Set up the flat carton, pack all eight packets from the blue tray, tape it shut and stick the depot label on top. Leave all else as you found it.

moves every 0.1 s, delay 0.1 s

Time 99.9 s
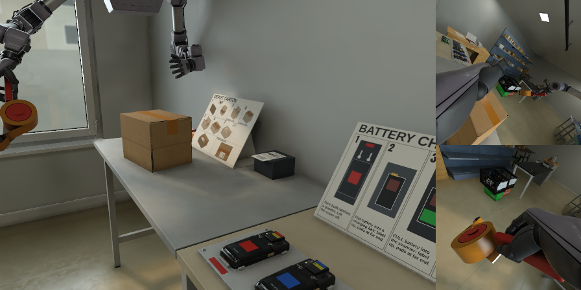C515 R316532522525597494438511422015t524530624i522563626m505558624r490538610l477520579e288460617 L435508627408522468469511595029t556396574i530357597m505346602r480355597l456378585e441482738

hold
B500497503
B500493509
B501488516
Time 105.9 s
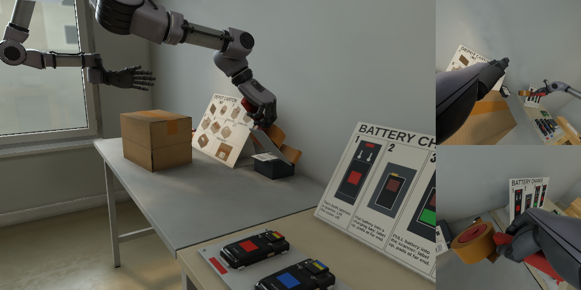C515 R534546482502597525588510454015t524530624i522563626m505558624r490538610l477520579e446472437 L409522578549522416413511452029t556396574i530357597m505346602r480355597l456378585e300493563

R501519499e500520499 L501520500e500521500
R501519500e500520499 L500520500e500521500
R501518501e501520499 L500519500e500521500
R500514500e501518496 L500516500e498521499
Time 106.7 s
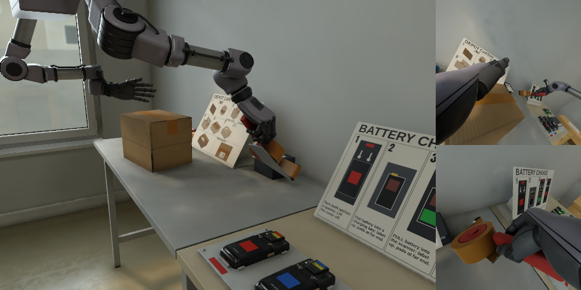C515 R534557481502597525588510454015t524530624i522563626m505558624r490538610l477520579e446485436 L409534578549522416413511452029t556396574i530357597m505346602r480355597l456378585e299508563

hold
R508513500503499500500
R514525500506499501500
R512528501 L500500500
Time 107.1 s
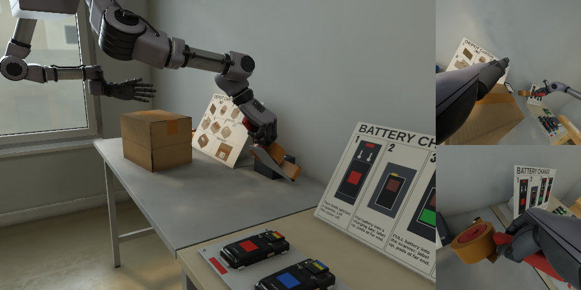C515 R536561481501596527589512455015t524530624i522563626m505558624r490538610l477520579e447486437 L409534578549522416413511452029t556396574i530357597m505346602r480355597l456378585e300507563

R506520501503500500500
R502510500
R500504499
hold
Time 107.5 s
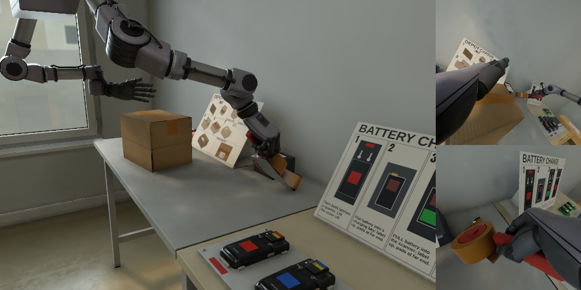C515 R538568482500595530589514456015t524530624i522563626m505558624r490538610l477520579e448490444 L409534578549522416413511452029t556396574i530357597m505346602r480355597l456378585e299507563

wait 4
R501498499
hold
hold
hold
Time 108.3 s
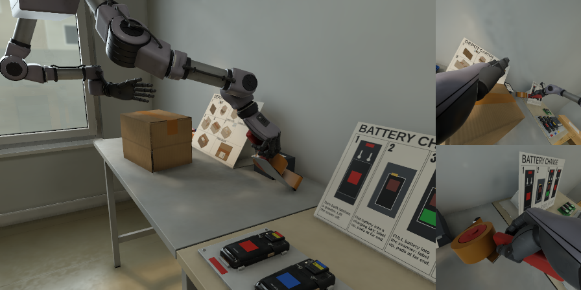C515 R538568482500595530588514456015t524530624i522563626m505558624r490538610l477520579e448490444 L409534578549522416413511452029t556396574i530357597m505346602r480355597l456378585e299507563

Rt493515496i500496499m500501501r499517511l499508513
R500500499t494520495i499490497m500498500l493536530
R495506495t496532488i499483494m500494498
R488513491t499536484i498479492m500491496
R484519488
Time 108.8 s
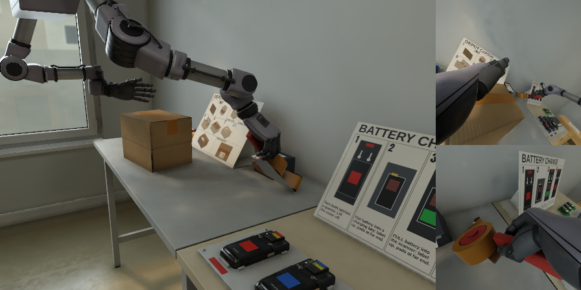C515 R538569481500595530589514456017t521530625i522564626m505560625r489554621l472547606e447490444 L409534578549522416413511452029t556396574i530357597m505346602r480355597l456378585e299507563

R483523487t500535485m500490495
R485524487
R487523490
R489524492
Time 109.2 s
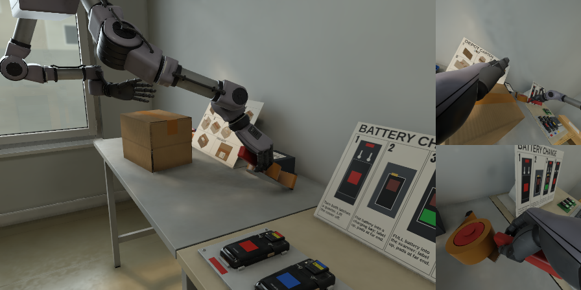C515 R532577476502595531589513456016t518531624i522564626m505561625r489555621l470556609e443492441 L409534578549522416413511452029t556396574i530357597m505346602r480355597l456378585e299507563

R489525492t504534485m500488495
R490525493t505535485r500495498
R491525494
R493525495
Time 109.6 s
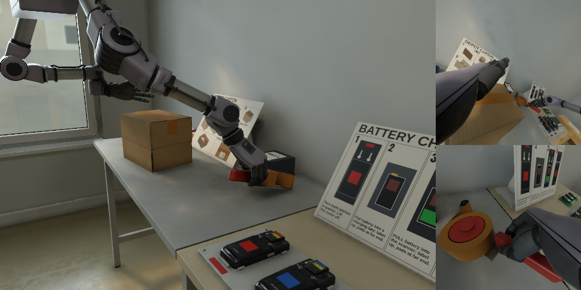C515 R528587473501595531589513456016t519531625i522564626m505560625r488556622l470556609e441495444 L409534578549522416413511452029t556396574i530357597m505346602r480355597l456378585e299507563

R494526495t505535484
R495526495
R496524497
R498516498t505535484r500497499
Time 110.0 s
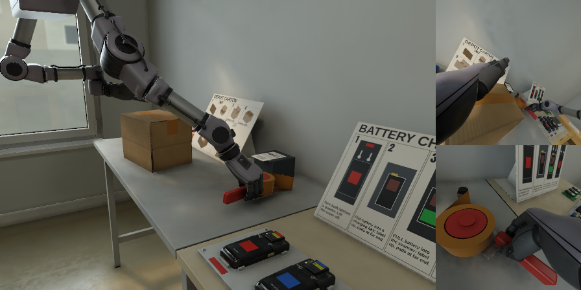C515 R525598471501595531589514456015t521530625i522563625m505559625r489555621l470556609e442498451 L409534578549522416413511452029t556396574i530357597m505346602r480355597l456378585e299507563

hold
Rt504537483i498483494m500492496r500499500
hold
R498503500499500502500t503528489i499487495m500494497
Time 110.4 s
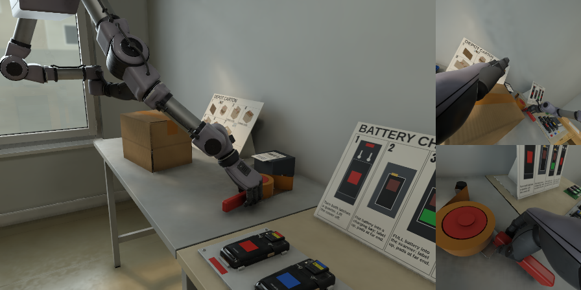C515 R525601470501595531589513456015t522529625i522562625m505558624r489554621l470556609e443499455 L409534578549522416413511452029t556396574i530357597m505346602r480355597l456378585e299507563

Rt501510498i500495499m500498500r500499500
R498503500t500499500i500501500m500500501r500500499
Rm500501500r500501500l500501500
Rt499500500i500501500m500501500r500502500l500502500
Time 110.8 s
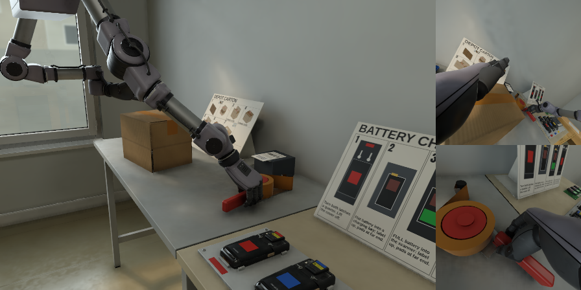C515 R525601470501595530589513456017t523528625i522562625m505558625r489554621l470556609e444499455 L409534578549522416413511452029t556396574i530357597m505346602r480355597l456378585e299507563

Rt499500500i500501500m500502500
Rt499498500i500503500m500503500r500503500l499504500
Rt497494499i501507500m500509500r499509500l499507500
Rt495493499i501511500m500511500r499514500l497512500
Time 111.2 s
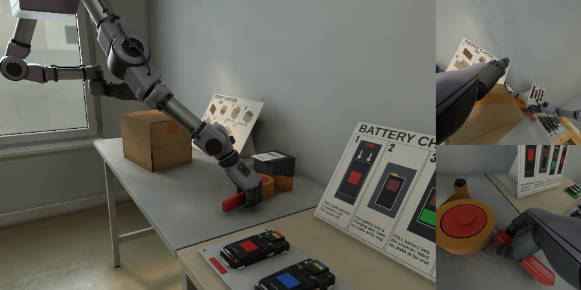C515 R524602470500595530589514456022t522526625i522566625m505562625r488557621l469559609e444499456 L409534578549522416413511452029t556396574i530357597m505346602r480355597l456378585e299507563

Rt495492499i501511500m500512500r498517501l498511501
Rt496493500i501508500m500510501r499513501l497514500
Ri500503500m500506500r499509500
Rt498498500
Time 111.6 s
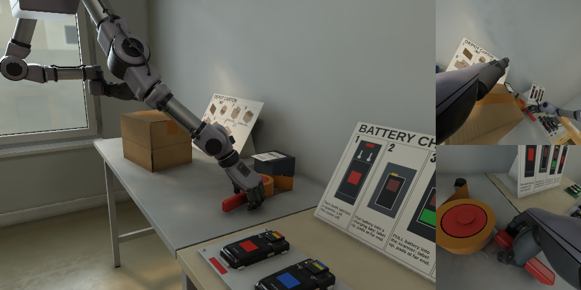C515 R524602470500595530589514456044t516517624i523578625m505576625r487575622l466574610e444499456 L409534578549522416413511452029t556396574i530357597m505346602r480355597l456378585e299507563

Rm500501500
hold
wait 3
R500497500
R500483500
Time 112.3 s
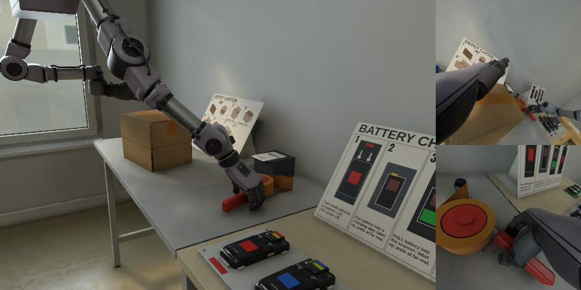C515 R524602470500595530589514456046t515516624i523578625m505577625r486578621l465578609e444499456 L409534578549522416413511452029t556396574i530357597m505346602r480355597l456378585e299507563

R500467499
R501454498
R500447500
R500456501
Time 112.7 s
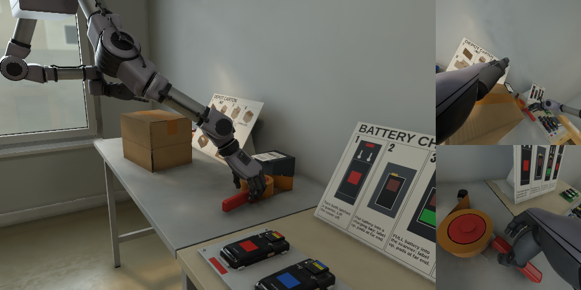C515 R524591470500595530588514456046t515516624i523578625m505577625r486578621l465578609e440495444 L409534578549522416413511452029t556396574i530357597m505346602r480355597l456378585e299507563

R499476501
hold
hold
hold
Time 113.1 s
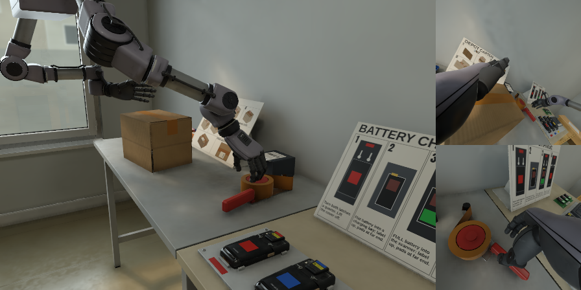C515 R524579470500595530589514456046t515516624i523578625m505577625r486578621l465578609e439490435 L409534578549522416413511452029t556396574i530357597m505346602r480355597l456378585e299507563

Rt504502501i500504500m500501500
Rt529517498i502519499m500513502r500505501l500501500
Rt550539486i504541491m500539500r498520501l498509499
Rt549559468i506556476m500560488r496543494l495523493
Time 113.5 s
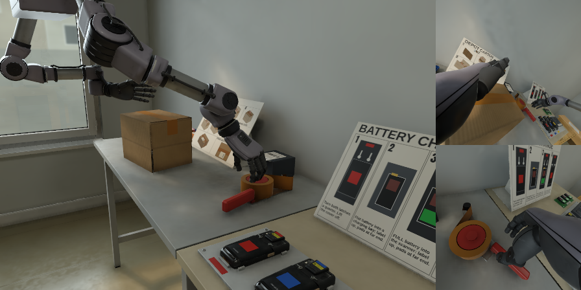C515 R524579470500595530589514456047t523519625i524583626m505580626r486579622l465578609e439490435 L409534578549522416413511452029t556396574i530357597m505346602r480355597l456378585e299507563

Rt520567456i505545474m500559477r495555480l492536482
Rt494553463i503524482m500537477r496544477l493532480
Ri501508491m500516486l496518487
Ri500503496m500506494r499510491l498508493
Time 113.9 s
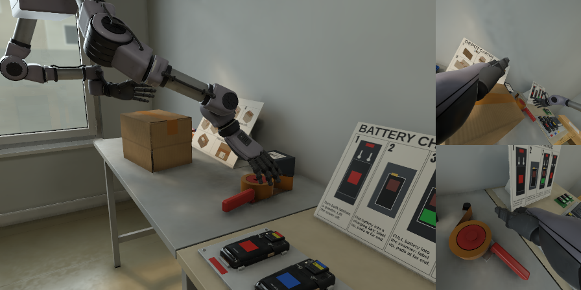C515 R524579470500595530589514456038t570591583i530640601m505648608r481635607l458612595e439490435 L409534578549522416413511452029t556396574i530357597m505346602r480355597l456378585e299507563

Rt493505498l499504495
Rt496503498r500502498l499503496 B500497501
Rt497502499 B501489505
B501483508
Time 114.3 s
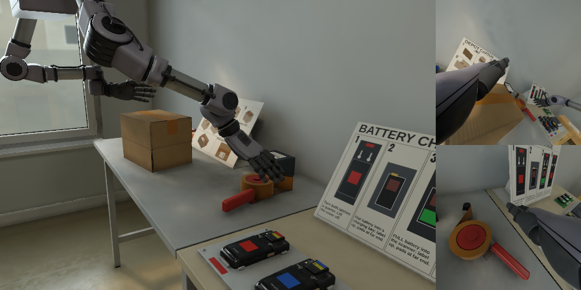C515 R524580470500595531589514456030t557603575i530643597m505654602r480645598l456621586e439490435 L409534578549522416413511452029t556396574i530357597m505346602r480355597l456378585e300507563

Rt498501500 B501485507
hold
Rt499500500
hold
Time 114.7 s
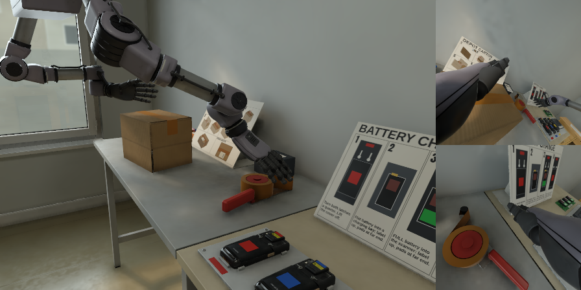C515 R529579468499595530589514457029t555604574i530643597m505654602r480645598l456622585e444490432 L412534575551521417414511451029t556396574i530357597m505346602r480355597l456378585e302507558

Rt501499500
Rt501500500
hold
hold
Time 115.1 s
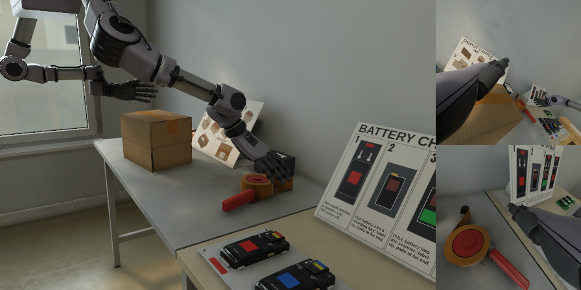C515 R529579469499595530589514457029t555604574i530643597m505654602r480645598l456622585e444490432 L412534575551522416414511451029t556396574i530357597m505346602r480355597l456378585e302507558

hold
R484502499509506505500t501500500 L503500504502500499500
R468503499519511510500 L507500509503500498500
R462500499524515511500 L509501511504499498500
